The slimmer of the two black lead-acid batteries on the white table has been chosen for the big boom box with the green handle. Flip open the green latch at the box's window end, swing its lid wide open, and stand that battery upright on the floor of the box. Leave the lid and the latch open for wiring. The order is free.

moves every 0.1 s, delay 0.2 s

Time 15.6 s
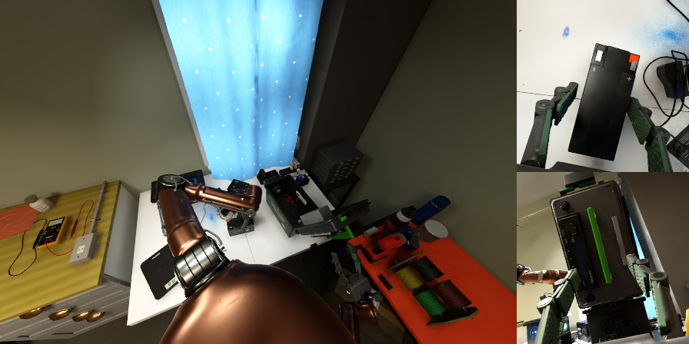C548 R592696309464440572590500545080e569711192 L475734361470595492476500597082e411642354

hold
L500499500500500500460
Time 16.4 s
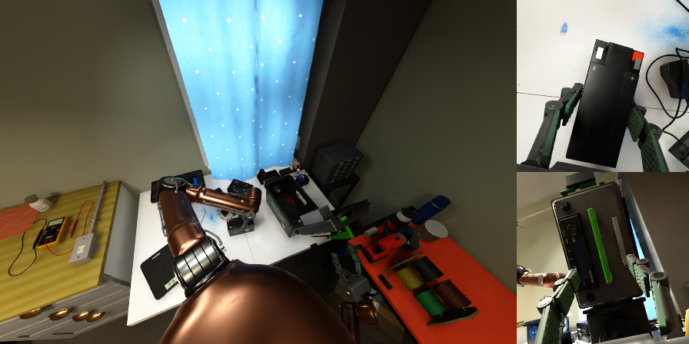C548 R592697309464440571590500544080e569711192 L475736362470595493476499597064e411644353

L501500498499500500490
L501500498499500500490
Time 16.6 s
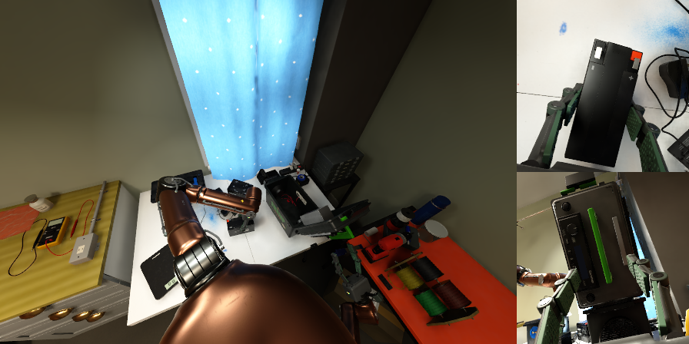C548 R592697309464440571590500544080e569711192 L475736362470595493476499597064e411644353

hold
hold
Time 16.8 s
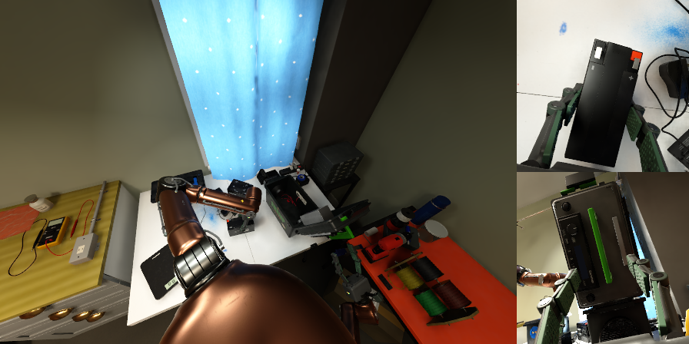C548 R592696309464440571590500544080e569711192 L475736362470595493476499597064e411644353

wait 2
L501494498
L501486498
L501474499
L503460501
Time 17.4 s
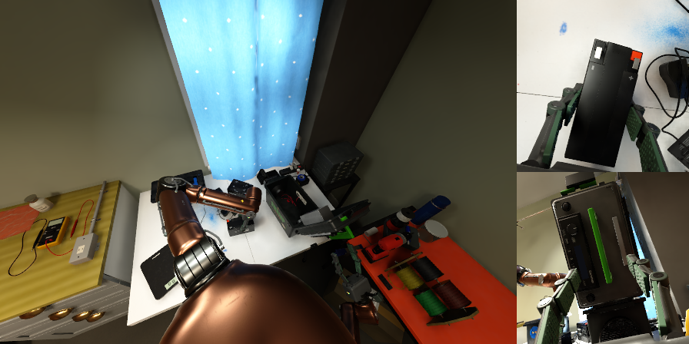C548 R592696309464440571590500544080e569711192 L475736361470595493476500597064e411644353

L508446503
L514432505
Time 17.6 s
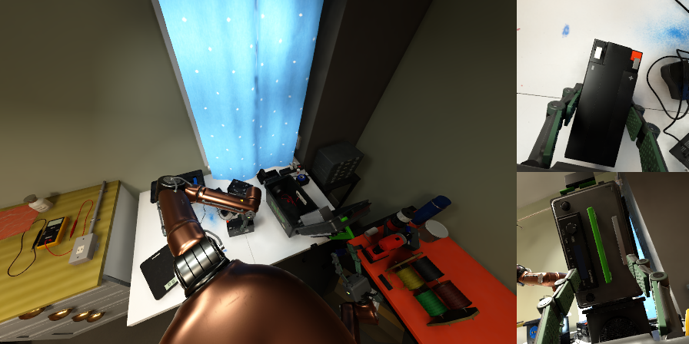C548 R592696309464440572590500545080e569711191 L474735360470595491476501597063e410642353

L519429507
L521430508
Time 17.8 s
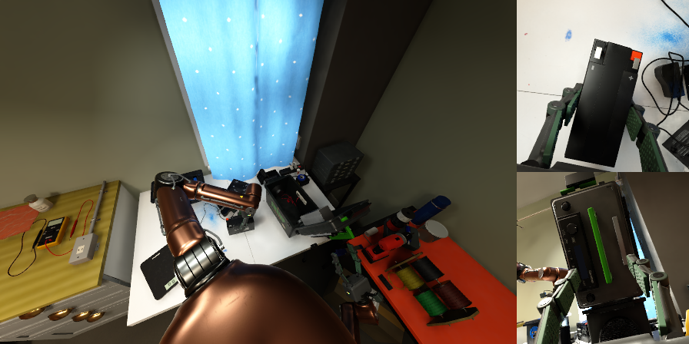C548 R592696309464440571590500545080e569711192 L475727361470595492476501597063e410637354

L522435507e514482511
L521436508e515478511
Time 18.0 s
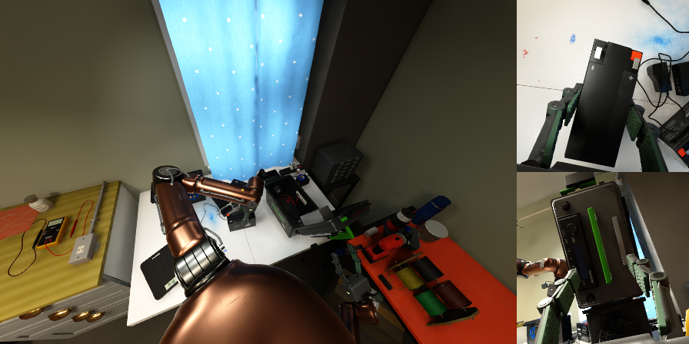C548 R592696309464440571590500545080e569711192 L478716362470595491476501597063e412630356

L520440507e516473511
L518445507e514469510
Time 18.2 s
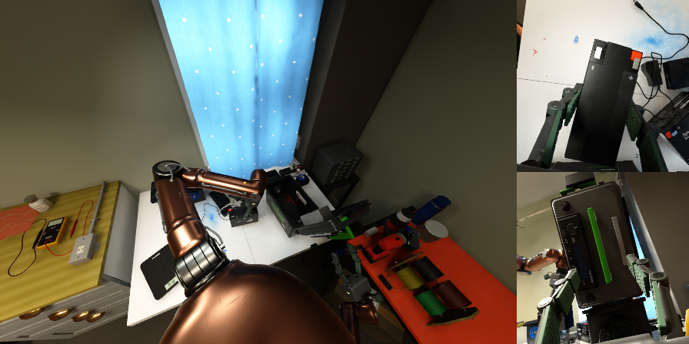C548 R592696309464440571590500544080e569711192 L481705363470595491476501597063e414626358

L514456505e513473508
L510467504e510478505
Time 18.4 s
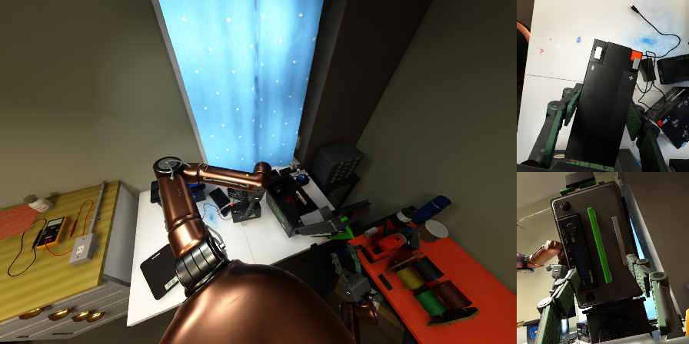C548 R592696309464440571590500544080e569711191 L485696364470595492476501597063e416623360

L505479502e506486503
L503487500501500500500e502494501
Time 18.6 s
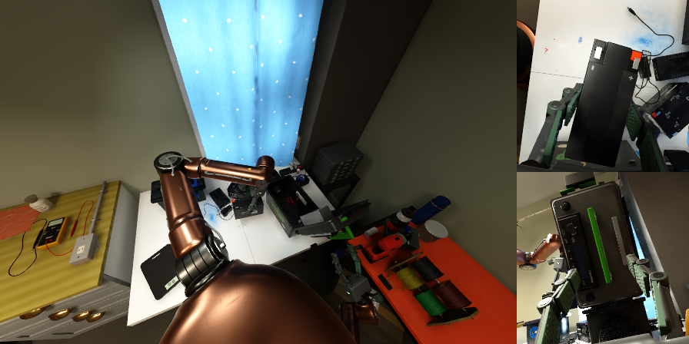C548 R592697309465440571590500544080e569711192 L488689366470595492476501597063e418618362

Le500496500
hold
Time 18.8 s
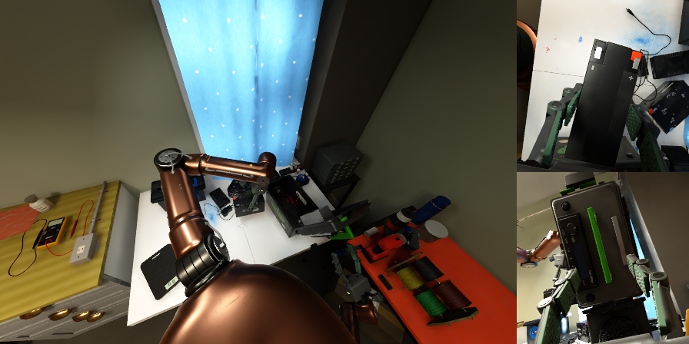C548 R592697309465440571590500544080e569711192 L489685366470595492476501597063e419615362

hold
hold
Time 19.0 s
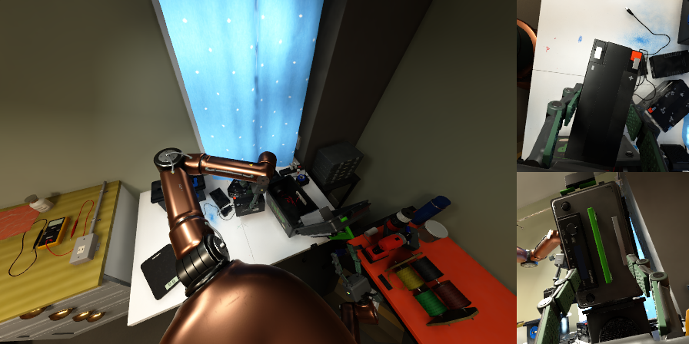C548 R592697309464440571590500545080e569711192 L489685366470595493476500597063e420615362

hold
hold
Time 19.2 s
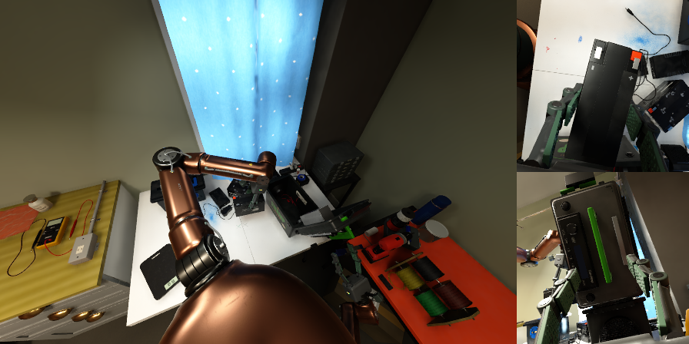C548 R591696309464440571590500544080e568711191 L489684366470595493476500597063e419614362

hold
L501492498500500501500
L501492498
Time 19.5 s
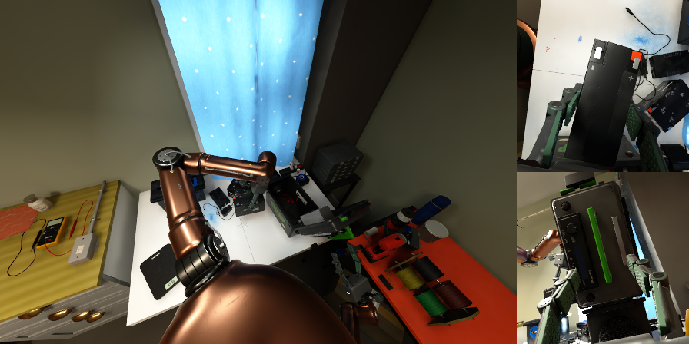C548 R592696309464440572590500544080e568711191 L489684366470595493476500597063e419614362

hold
hold
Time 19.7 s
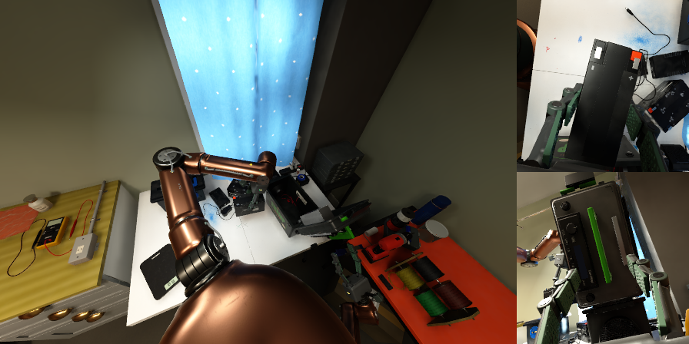C548 R592696309464440572590500544080e568711191 L489684366470595493476500597063e419614362

L504492500500497500500
L508492501500494500500
L514492503500489500500e512503506
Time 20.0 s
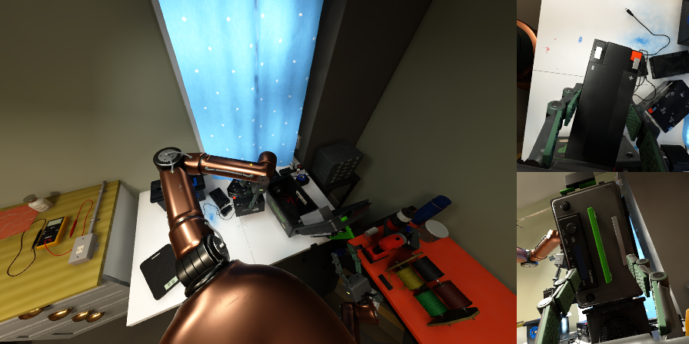C548 R592696309464440572590500544080e568711191 L489684366470595493476500597063e420615362

L518492505500485500500e515500508
L522492507501482500500e517503509
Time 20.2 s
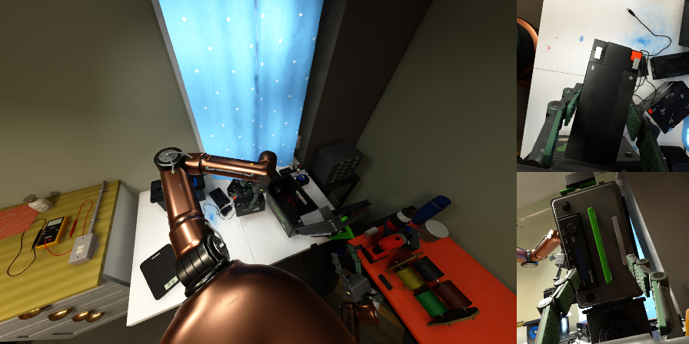C548 R592696309464440571590500544080e569711191 L490684366470595491473500596063e420615362

L524493507501480500500e517504509
Re501502498 L524492508501479500500e518502509
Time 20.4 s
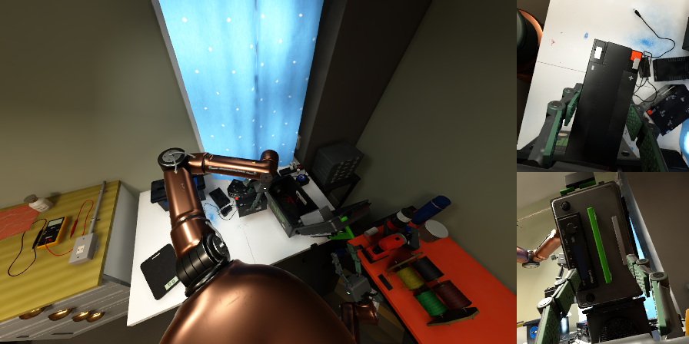C548 R592697309465440572590500544080e569711192 L493685367471595489465500594063e423617364

L525492508500479500500e516503508
L525492508500479500500e517505508
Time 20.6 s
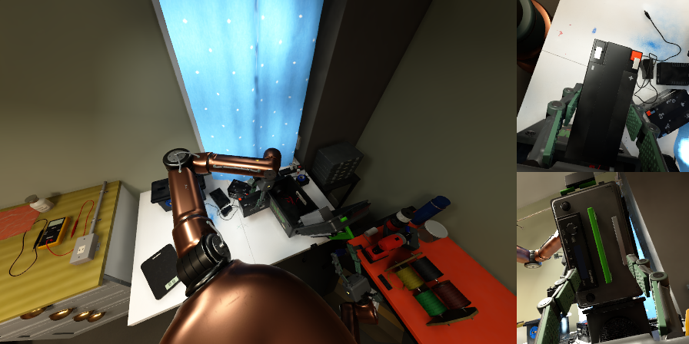C548 R592697309464440571590500545080e569711192 L497686369472595486453500588063e426619366

Re500501499 L525491508500479500500e516506507
L524492508501479500500e515507506
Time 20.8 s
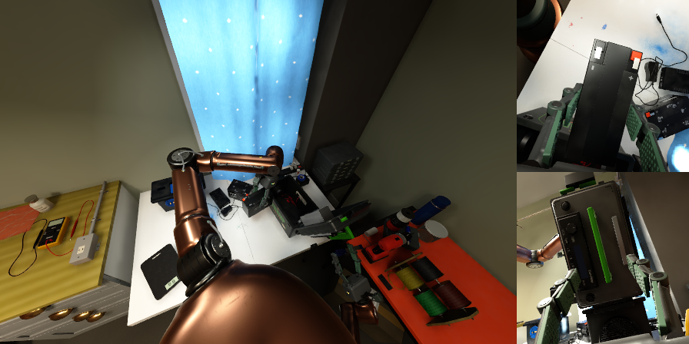C548 R592697309465440572590500544080e569711192 L501685371475595482442500581063e429619367

L524491508501479500500e513505505
L524492508501479500500e514506505
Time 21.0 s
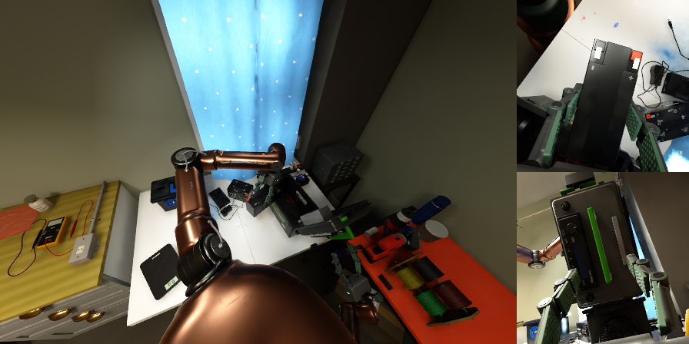C548 R591696309464440572590500544080e569711191 L505685372477595478431500573063e432620368

L524492507500479500500e515505505
L525492508500479500500e512504504
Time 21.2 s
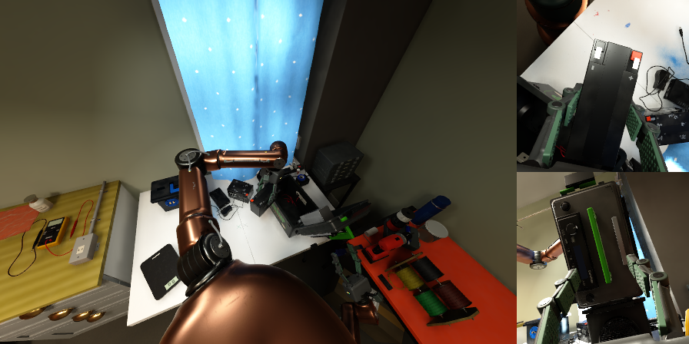C548 R592697309464440572590500544080e569711191 L509685374480595476422500563063e435622369

L525491508500479499500e514505504
L524492508500478500500e511505503
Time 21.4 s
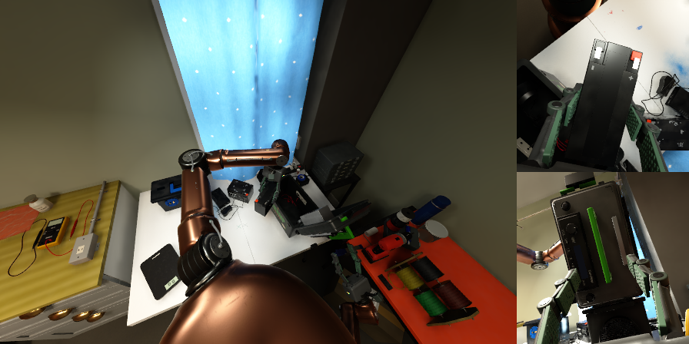C548 R592697309465440572590500544080e569711191 L513685375484595473414500552063e437623370

L524492508500478500500e512504503
L524492509500479500500e512502503
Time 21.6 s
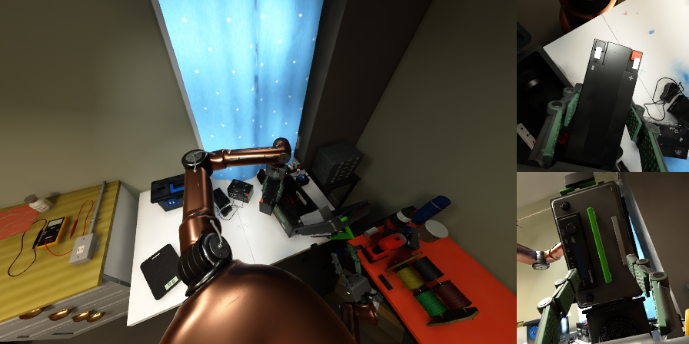C548 R592697309465440572590500544080e569711191 L518685377487595472408500539063e440625371

L524492508500479500500e512502503
L524491508501479500500e512502503
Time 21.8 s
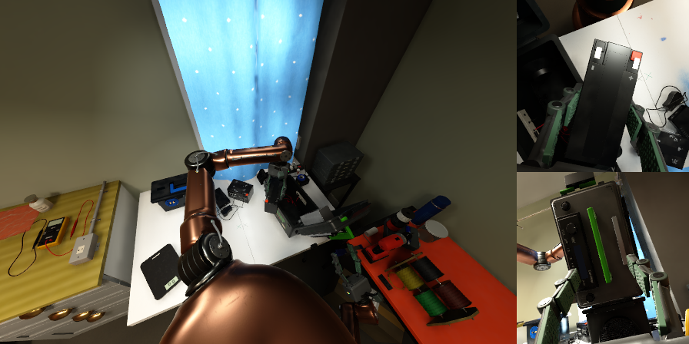C548 R592697309465440572590500544080e569711191 L522685378492595470403500526063e442626371

L524491508501479500500e510502502
L524491509500479499500e510501502
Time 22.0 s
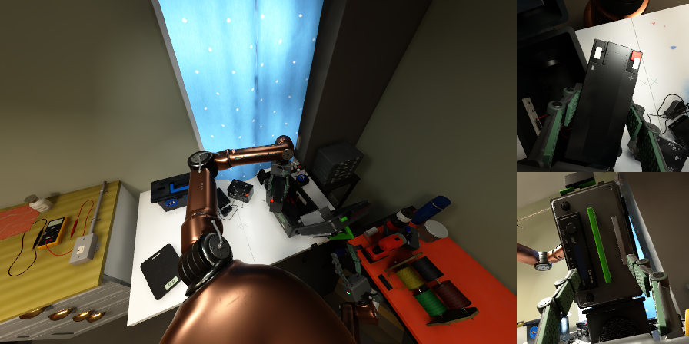C548 R592697309465440572590500544080e569711191 L526686380496595469401500513063e444627372

L524491508500479499500e510501502
L523493508500479499500e510502502
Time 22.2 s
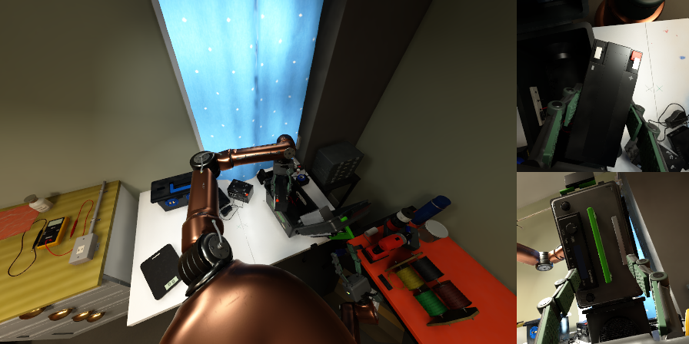C548 R592697309465440572590500544080e569711191 L531685382499595469400499499063e446628372

L523496508500479500500e511503502
L522505508500480500500e510506501
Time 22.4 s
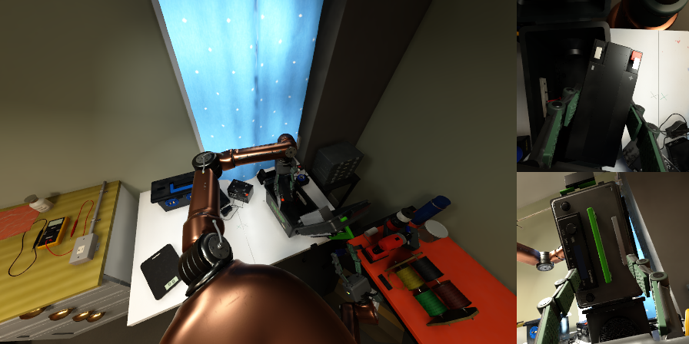C548 R592697309465440572590500544080e569711191 L535685383504595469401500486063e448629372

L520517507500482500500e509511500
L513531504500488499500e505522497
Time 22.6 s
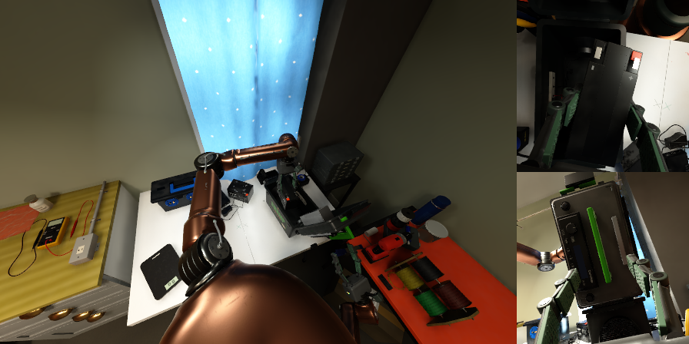C548 R592697309465440571590500544080e569711191 L539686385508595470404500473063e450630373

L506542502500494499500e502528495
L501547500e501528494
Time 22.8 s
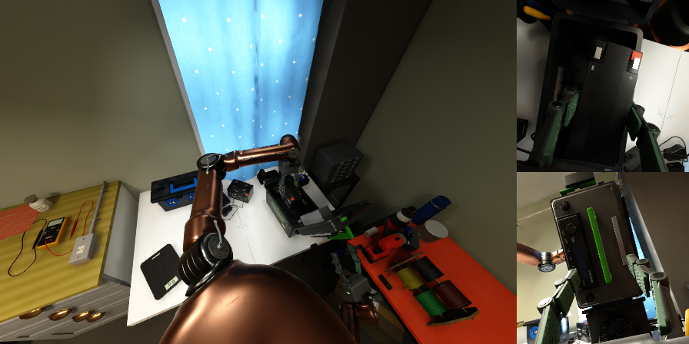C548 R592697309465440572590500544080e569711191 L543689386512595472408500461063e452632373

L499548499500500500500e502525494
L499548499e504523494
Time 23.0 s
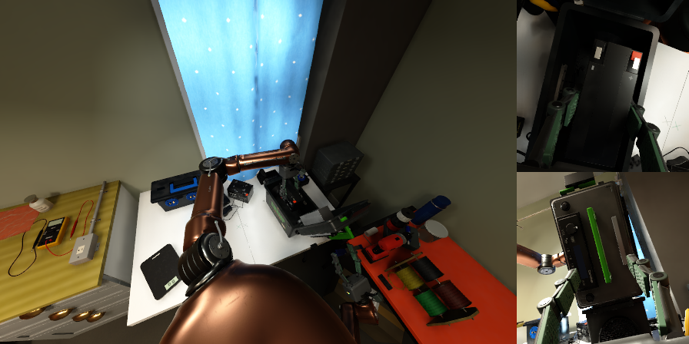C548 R592697309465440572590500544080e569711191 L545698387513595472410500456063e452637372

L499546499e505522494
L499542499e505520494
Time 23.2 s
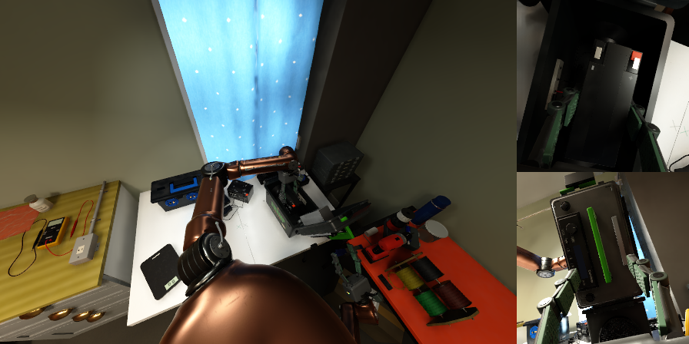C548 R592697309464440572590500544080e569711191 L545708387514595472410500456063e453642371

L498535499e504517495
L499523499e504512497
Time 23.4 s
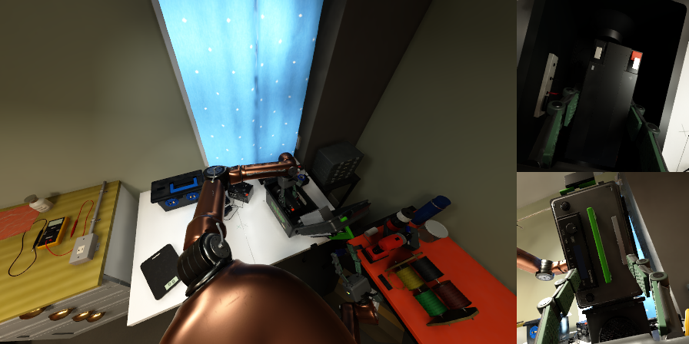C548 R592697309465440572590500544080e569711191 L545718387513595472410500456063e454647369

L499514499e503507498
L500507499e502504499
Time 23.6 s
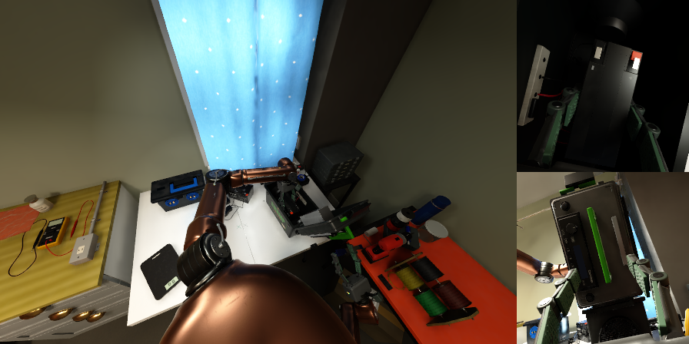C548 R592697309465440572590500544080e569711191 L545727387513595472410500456063e455651368

L499505499e502503499
L499501499e501501500
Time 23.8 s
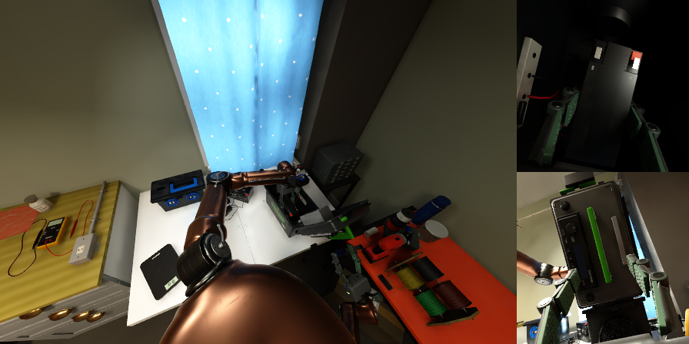C548 R591697309465440572590500545080e569711191 L545731387513595472410500456063e456653367

Le500499501
L499494500
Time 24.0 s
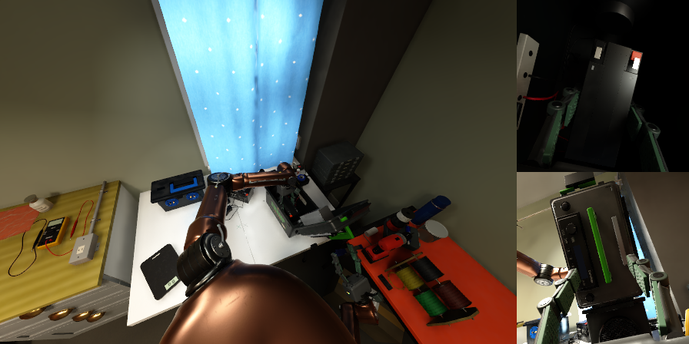C548 R592697309465440572590500544080e569711191 L545734387513595472410500456063e456654367

hold
hold
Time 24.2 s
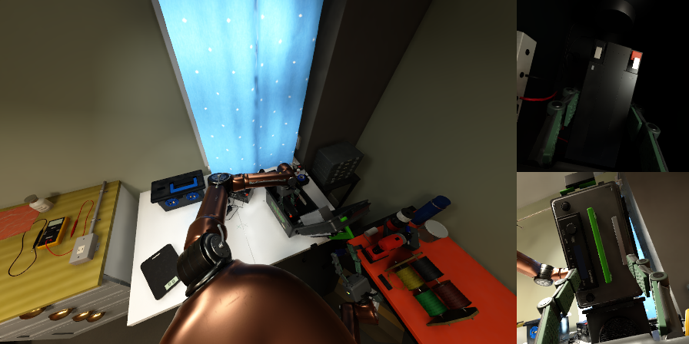C548 R592697309465440571590500544080e569711192 L545734387513595472410500456063e457654367

L499501499500499500518
hold
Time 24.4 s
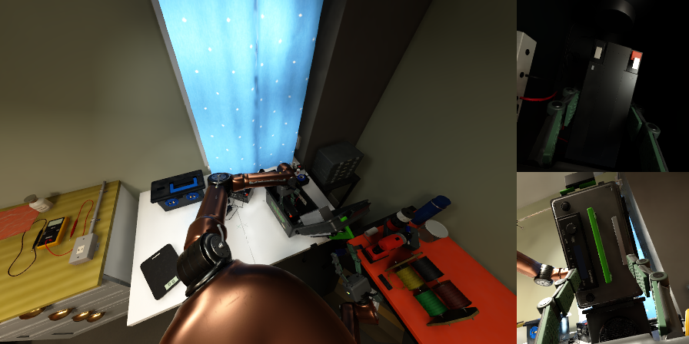C548 R592697309464440571590500545080e569711191 L545734387513595472410500456063e456654367

hold
hold
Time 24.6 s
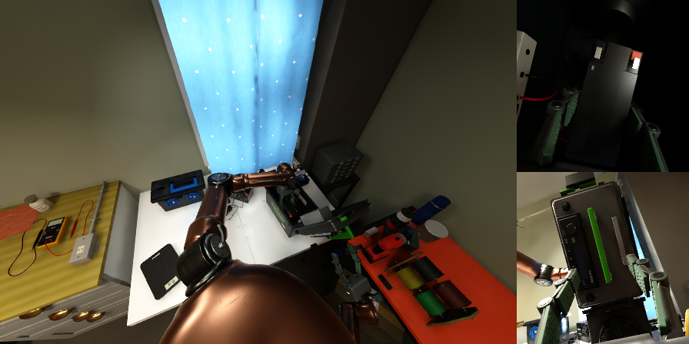C548 R592697309464440571590500545080e569711192 L545734388514595472410500456066e457654368

hold
hold
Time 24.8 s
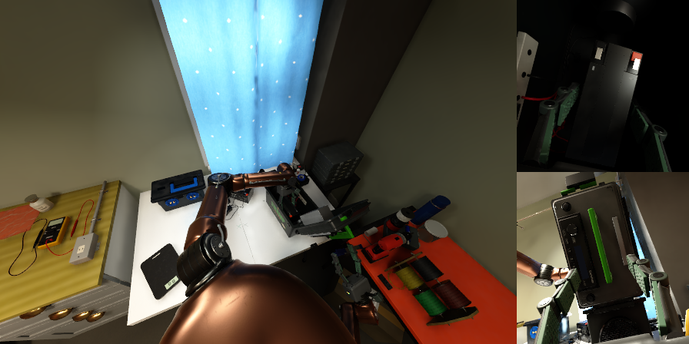C548 R592697309464440571590500544080e569711192 L545734388514595472410500456080e457654368

L499499499
L499493501
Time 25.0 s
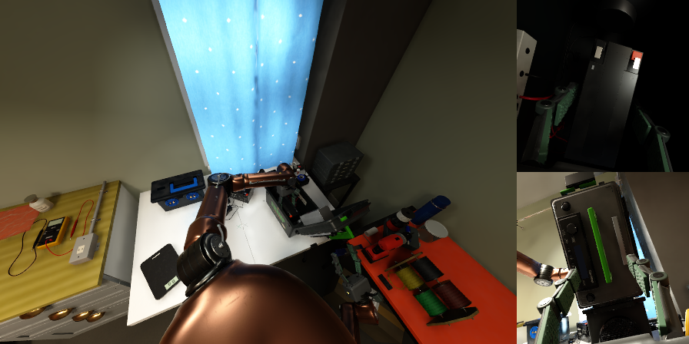C548 R592697309464440571590500544080e569711192 L545734388514595472410500456082e457655367

L498486503e497489504
L497476506
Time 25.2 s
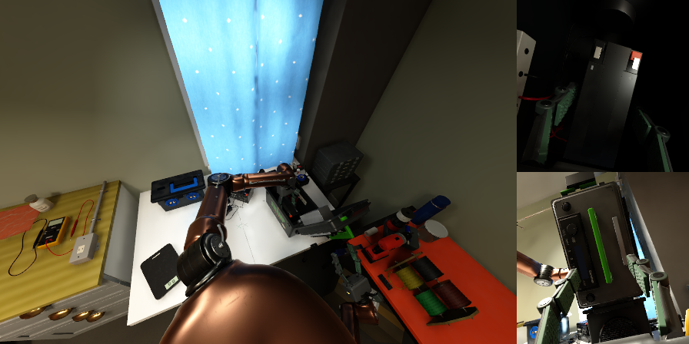C548 R592697309464440571590500544080e569711192 L545734388513595472410500456082e456655368

L495469508
L494460512
